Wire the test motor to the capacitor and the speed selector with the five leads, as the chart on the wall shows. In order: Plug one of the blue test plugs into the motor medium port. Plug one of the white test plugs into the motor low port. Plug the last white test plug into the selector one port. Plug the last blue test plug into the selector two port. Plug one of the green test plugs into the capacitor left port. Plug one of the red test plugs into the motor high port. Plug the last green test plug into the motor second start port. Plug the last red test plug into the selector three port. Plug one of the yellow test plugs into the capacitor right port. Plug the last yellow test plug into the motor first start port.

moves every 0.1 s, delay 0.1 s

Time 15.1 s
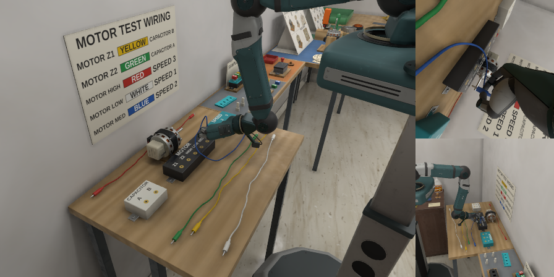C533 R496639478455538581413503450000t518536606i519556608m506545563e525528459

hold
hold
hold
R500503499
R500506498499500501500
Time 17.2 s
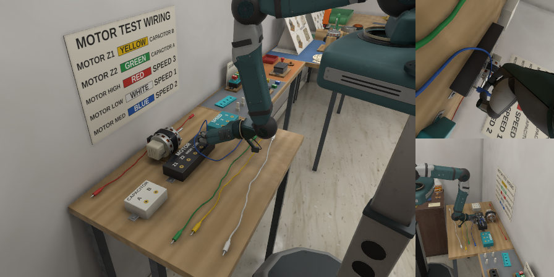C533 R497643478454538580413501450000t518536606i518556608m506545563e526533459

R501504500t503516491i504484489
R501504501
R502505501
R502505500
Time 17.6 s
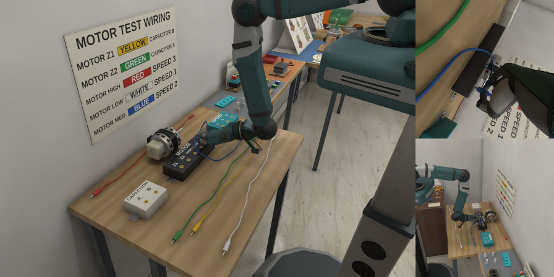C533 R497644478454538580413501450000t518536606i518556608m506545563e526534459

R501506500
R501506500
R502506500
R502507500
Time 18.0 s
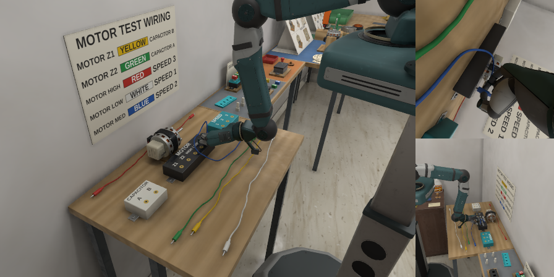C533 R497645478454538580413501450000t517536606i518556608m506545563e526534459

R502507500
hold
R501504500
hold
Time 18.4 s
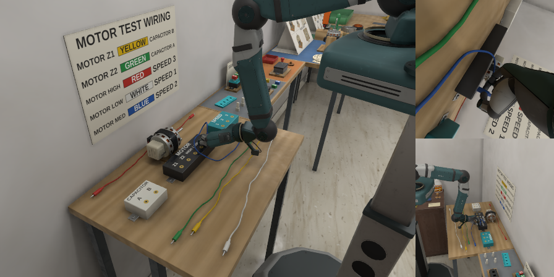C533 R497646478454538580413501450000t517536606i518556608m506545563e526535459

hold
R501502500t502508496i502491495
R500501500t501500500i500499500
R500500500t500498500i500502500
Rt500495502i499504500
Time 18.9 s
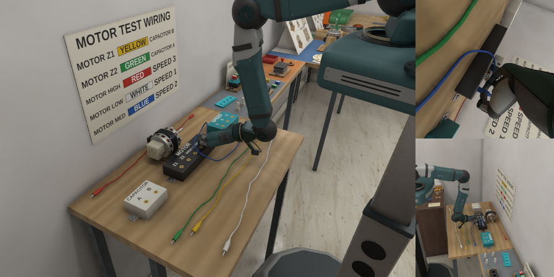C533 R497646478455539580413501450001t517535606i518557608m506545563e526535459

Rt500494501i499507499m500499503
Rt500494501i499507499m500499507
Rt501499500i500504500m500498507
Rt501501499i500501500m500499507
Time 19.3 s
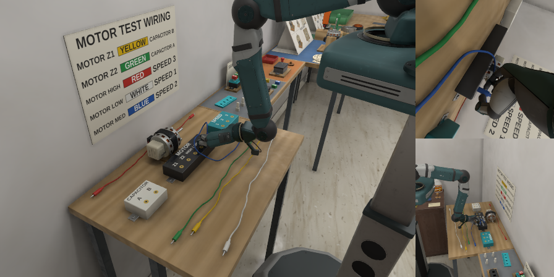C533 R497646478455539580413502450010t517529607i518564607m506544567e526535459

R501499499m500500505
R504493494500499500500i500499500m500501504
R507484488500498500500
R508474485499498500500
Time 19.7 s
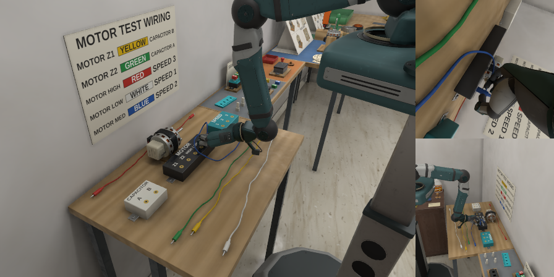C533 R498644476454539580414502449008t518530606i518564608m506543573e525532457

R508469482496498501500
R510479471486499502500
R512492461476501502500
R511502455471502502500
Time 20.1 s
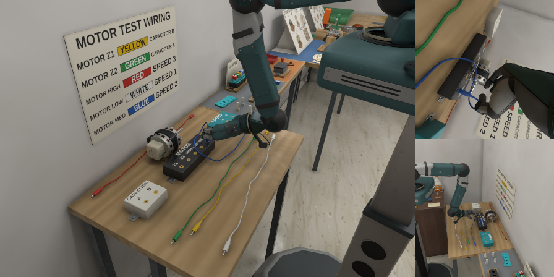C533 R502634465452549572415493448008t518530606i518564608m506544574e522523451

R508507453470502501500
R506509452469503499500
R504509452469503498500
R503509451470503497500
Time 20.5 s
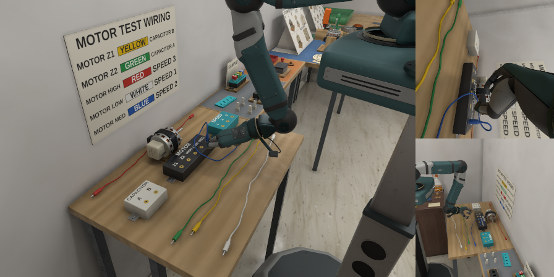C533 R506638444455577545413472460008t518530606i518564608m506544574e520522438

R503510450470504495500
R503510449470505493500
R502510448470505492500
R502511448471506491500
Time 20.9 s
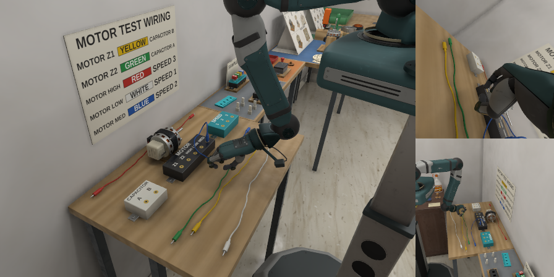C533 R508643422464593510408466480008t518530606i518564608m506544574e519521423

R503511447472507490500
R504511447473508488500
R504512448475508487500
R504511453478508487500
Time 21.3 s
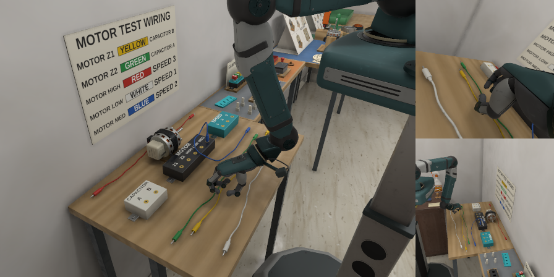C533 R510648399479594475402479502008t518530606i518564608m506544574e522522406

R504509458481508489500
R504507466485506491500
R503505475490505492500
R502503486494503495500
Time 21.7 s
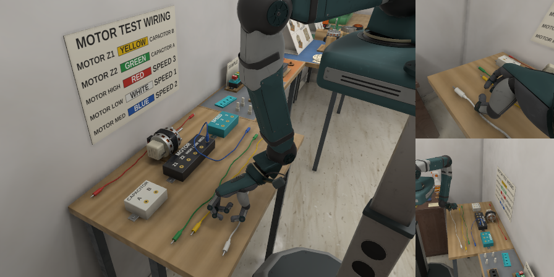C533 R512652382490588454401497516008t518530606i518564608m506544574e526523396

hold
hold
hold
R499506489500497500500
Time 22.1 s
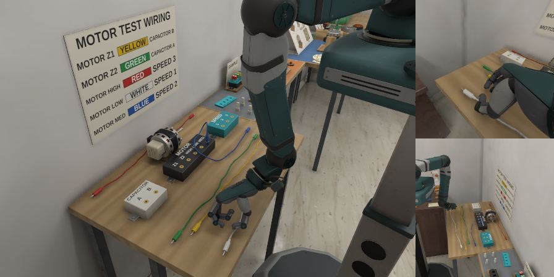C533 R512652379491587451402500518008t518530606i518564608m506544574e526523395

R498512479500495500500
R498515479500495500500
R498514485500496500500
R499513493
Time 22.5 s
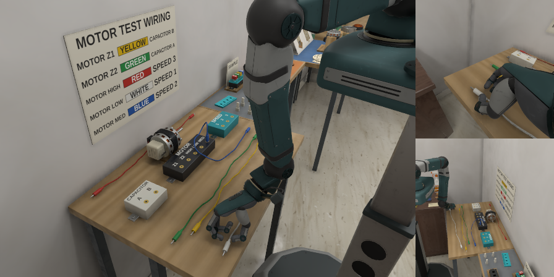C533 R511658371494587450401500511008t518530606i518564608m506544574e529528390

R500510498
hold
R500501500
hold
Rt500500501
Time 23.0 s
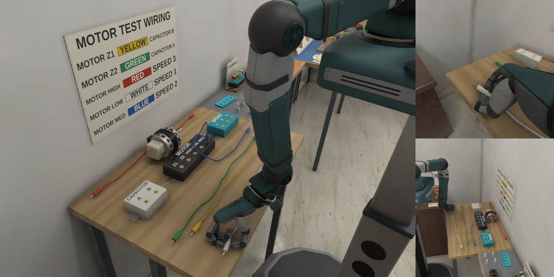C533 R511661371495587450401500511008t518530606i518564607m506544574e529530390

Rt499504501i500496501
R500501500
Rt500504500i501495500
Rt500503500i501495500
Ri501495500
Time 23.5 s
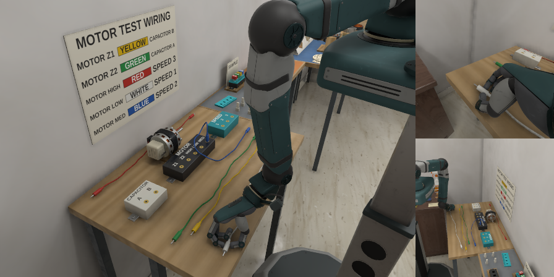C533 R511660371495587450401500511002t518534606i519559608m506544574e529530390

Rt500498499i500499499
Rt500501498i500497498m500500498
Rt500504497i500495497m500500497
Rt500506498
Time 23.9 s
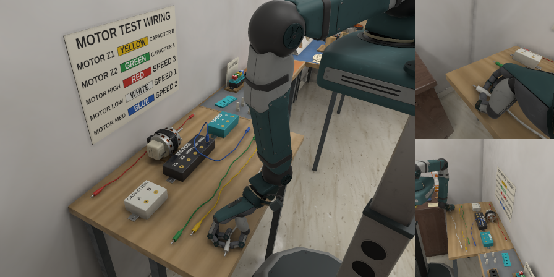C533 R511661371495587450401500511002t518534605i519557607m507544572e529530390

Rt500507498i501494498m500500497
Rm500500497
Rm500500497
Ri501493497m500500497
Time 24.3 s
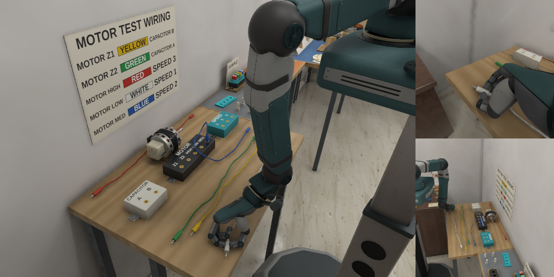C533 R511661371495587450401500511000t518535605i519557607m507544569e529530390

R500500500t501508497i501492496m500500497
R500494501t501511495i502489494m500500497
R500487502501499501500t502512494i502488493m500500497
R499480506503498502500t502508496i502491495m500500497
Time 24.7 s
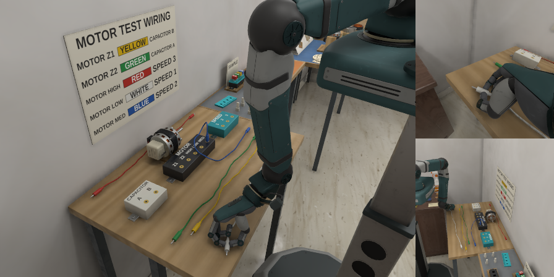C533 R511658371494587451401499510000t517536606i519556608m507544565e529527390

R498475513505497504500t501505498i500494497m500501498
R497475524510494508500t502505498m500501498
R495477534515492511500t502506497
R495480543519491512500t502507496i501493496
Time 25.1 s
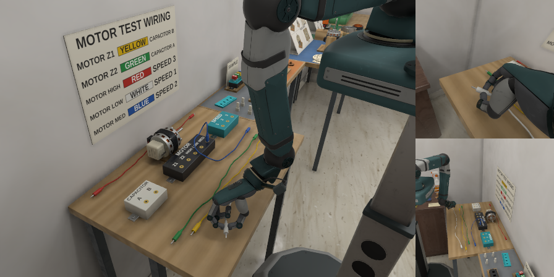C533 R509648381488592463401488501000t518535606i518556608m507545563e525518396

R494484549522491513500t502509496i502491496
R494487553524491513500t502510495i502490494
R495489554525492512500t502511495i502489494
R495490554526493511500t502512494i502488493
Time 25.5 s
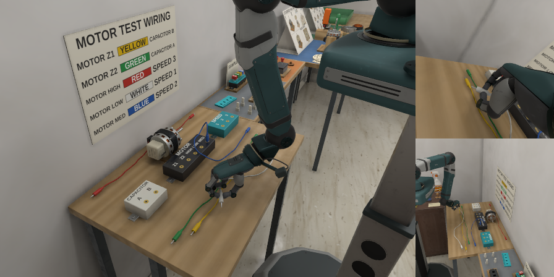C533 R506642404473596493406472481000t518535606i518556608m507545562e521515411

R495490553527494509500
R494490553527494508500
R494491552528495507500i501488492
R494492552528495505500
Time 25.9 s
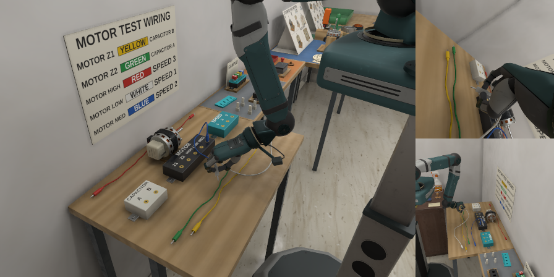C533 R503637427460587527412472461000t518535606i520556608m507545562e519514427

R494492552528496504500
R493493552529496503500
R492494551529496502500
R490496548528496500500
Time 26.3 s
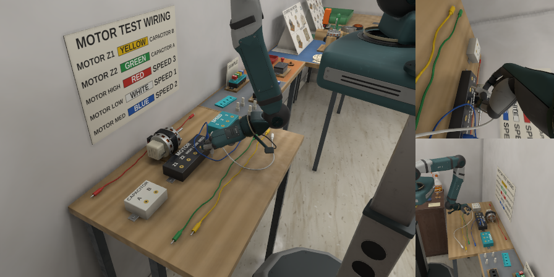C533 R499633449453567557416487447000t518536606i519556608m507545562e520515441

R488499545526497499500
R487505538521498499500
R488511530516499499500
R490515518509499499500
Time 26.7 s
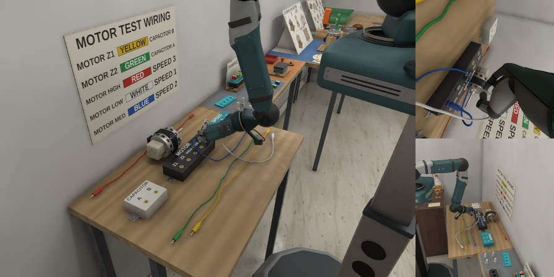C533 R493634466451546574419505442000t518536606i519556608m507545562e522519451

R493515509
R496509503
R499503501500500500500t502511495i502490494
Rt502507497i501493496
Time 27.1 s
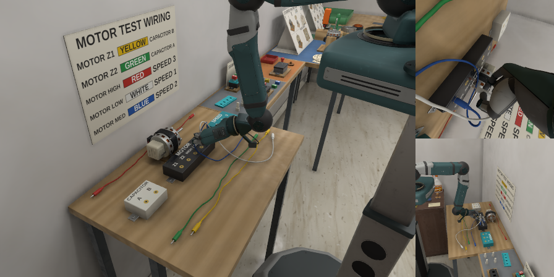C533 R491639469451544575419508442000t518536606i519556608m507545562e522523452

Rt502505498i501495497
R500500500499500501500
R500503500498501504500
R500506500497502507500
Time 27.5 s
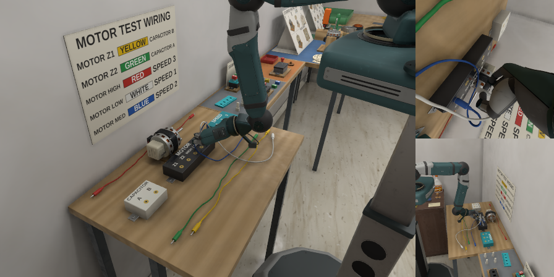C533 R491639469451544575418505443000t518535606i518556608m507545562e522524452

R500506500498501506500
R500505500
R500504500
R500504499
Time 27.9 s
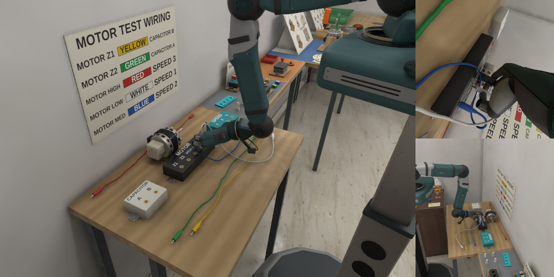C533 R491641469449543575417500444000t518535606i518556608m507545562e523529452

R500504500
R500504500
Rt502506498i502493496
Rt502508497i502492495
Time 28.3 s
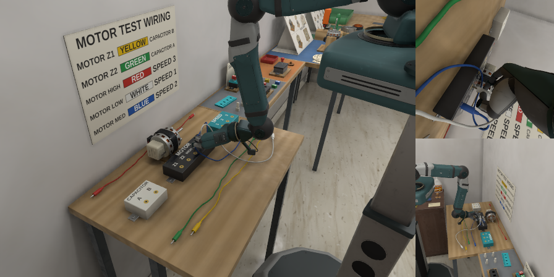C533 R491642468449543575417500444000t518535606i519557608m507545562e523530452

Rt502509496i502490494
Rt502510495i502489493
Rt502511494i502488492
R500501501500500500500t502512494i501487492
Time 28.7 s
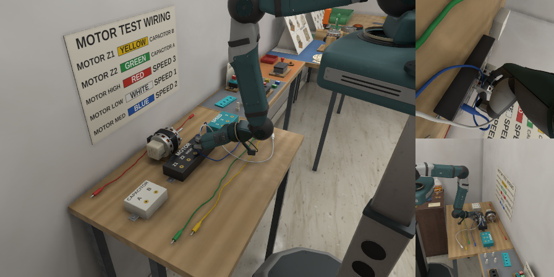C533 R491643468449543575417500444001t519535606i524557608m507545562e523530452

Rt500513493i497487492
Rt502511494i502489493
Rt501507497i502493496
R501498500
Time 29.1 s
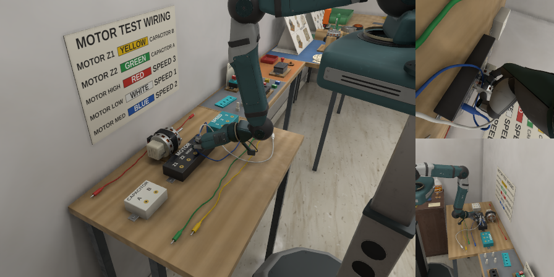C533 R491643468449543575417499444000t518535606i523557609m507545562e523530452

R502495500t501508496i497491495
R501494500t501505497i499493496
R500495500
R500497500
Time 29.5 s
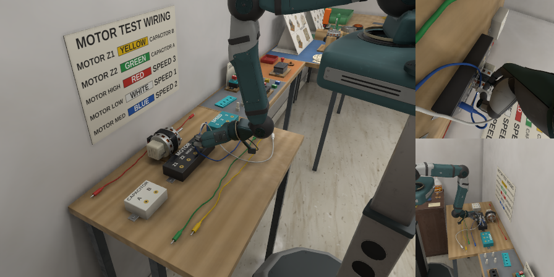C533 R491641468449543575417500444001t517535606i519556608m507545562e523528452

hold
hold
R499501500502499501500
R499502500504499502500
